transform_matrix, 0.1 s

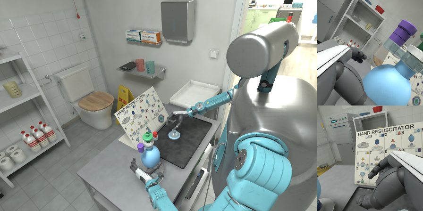R 436 -253 173, 31 75 -58, 95 -26 16, 28, tips 15 17 124, 15 76 125, 6 43 74. L 476 40 155, 18 -97 -18, -98 -18 0, 96, tips 15 25 115, 21 -118 116, 4 -120 117. Base. Camera 147 556 936, 34 -75 -57, -93 -37 -7
right matrix: 0.032 0.951 0.307 0.436 0.601 -0.263 0.754 -0.253 0.798 0.161 -0.580 0.173; gripper: 0.028; thumb: 0.015 0.017 0.124; index: 0.015 0.076 0.125; middle: 0.006 0.043 0.074
left matrix: 0.032 -0.984 0.177 0.476 -0.174 -0.180 -0.968 0.040 0.984 0.000 -0.177 0.155; gripper: 0.096; thumb: 0.015 0.025 0.115; index: 0.021 -0.118 0.116; middle: 0.004 -0.120 0.117
base: 0.000 0.000 0.000

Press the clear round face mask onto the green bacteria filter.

right matrix: 0.062 0.932 0.356 0.430 0.528 -0.334 0.781 -0.285 0.847 0.140 -0.513 0.151; gripper: 0.029; thumb: 0.015 0.016 0.124; index: 0.015 0.077 0.125; middle: 0.006 0.043 0.075
left matrix: 0.032 -0.984 0.177 0.473 -0.173 -0.180 -0.968 0.064 0.984 0.000 -0.175 0.158; thumb: 0.015 0.025 0.116
